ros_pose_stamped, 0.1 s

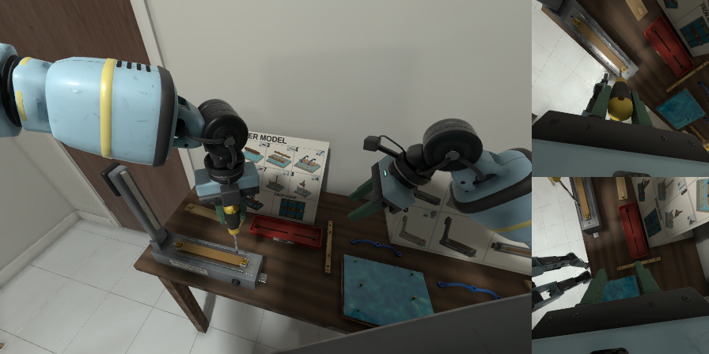R 391 -275 271, 22 41 -89, 88 -47 1, 50. L 411 3 276, -1 2 -100, 10 -100 -2, 33. Base. Head -10 41. Camera 108 -15 642, 74 -14 -66, -18 -98 0
right_pose: {position: {x: 0.3912, y: -0.2753, z: 0.2713}, orientation: {x: -0.831, y: -0.502, z: -0.207, w: 0.121}}
right_gripper: {position: 0.0502}
left_pose: {position: {x: 0.4112, y: 0.0032, z: 0.2760}, orientation: {x: -0.999, y: -0.048, z: 0.002, w: 0.008}}
left_gripper: {position: 0.0326}
base: {forward: 0.0000, left: 0.0000, turn_left: 0.000}
head: {pan: -0.182, tilt: 0.715}

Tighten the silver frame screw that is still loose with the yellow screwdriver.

right_pose: {position: {x: 0.3909, y: -0.2753, z: 0.2710}, orientation: {x: -0.831, y: -0.502, z: -0.207, w: 0.121}}
right_gripper: {position: 0.0602}
left_pose: {position: {x: 0.4028, y: -0.0149, z: 0.2727}, orientation: {x: -0.962, y: -0.272, z: 0.007, w: -0.001}}
left_gripper: {position: 0.0000}
base: {forward: -0.0001, left: 0.0001, turn_left: 0.000}
head: {pan: -0.183, tilt: 0.714}
